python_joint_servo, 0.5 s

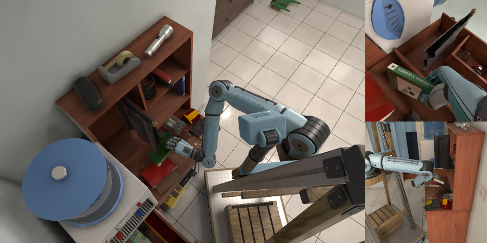R joints -41 96 38 114 -26 -108 -59, 357 520 125, 50 71 -50, 10 53 84, 16, tips 14 32 124, 21 63 124, 4 62 125, -12 62 122, -27 61 109. Torso joints 684. Camera -136 462 1357, 46 -2 -89, -8 -100 -2
arm.servo_j([-0.712, 1.681, 0.670, 1.985, -0.454, -1.877, -1.027])
arm.gripper.move(0.016)
arm.move_thumb(0.014, 0.032, 0.124)
arm.move_index(0.021, 0.063, 0.124)
arm.move_middle(0.004, 0.062, 0.125)
arm.move_ring(-0.012, 0.062, 0.122)
arm.move_little(-0.027, 0.061, 0.109)
torso.move(0.684)

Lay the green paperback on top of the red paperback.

arm.servo_j([-0.789, 1.874, 0.928, 1.868, -0.330, -1.872, -0.898])
arm.gripper.move(0.000)
arm.move_thumb(0.013, 0.067, 0.107)
arm.move_index(0.021, 0.048, 0.118)
arm.move_middle(0.005, 0.049, 0.119)
arm.move_ring(-0.011, 0.055, 0.120)
